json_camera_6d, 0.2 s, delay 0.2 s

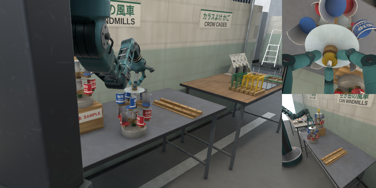R -38 -57 1201, -15 86 49, -84 15 -52, 34, tips 0 -25 151, 22 13 151, -22 13 152. Base. Camera 643, 2 -95 -32
{"arm": {"position": [-0.038, -0.057, 1.201], "rotation": [0.523, 0.492, -0.696, -0.838, 0.151, -0.524], "gripper": 0.034, "thumb": [0.000, -0.025, 0.151], "index": [0.022, 0.013, 0.151], "middle": [-0.022, 0.013, 0.152]}, "base": [0.000, 0.000, 0.000]}

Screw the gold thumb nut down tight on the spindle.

{"arm": {"position": [-0.036, -0.057, 1.201], "rotation": [0.862, 0.386, -0.330, -0.449, 0.275, -0.850], "gripper": 0.037, "thumb": [0.000, -0.026, 0.152], "index": [0.023, 0.014, 0.153], "middle": [-0.023, 0.014, 0.152]}, "base": [0.000, 0.000, -0.001]}
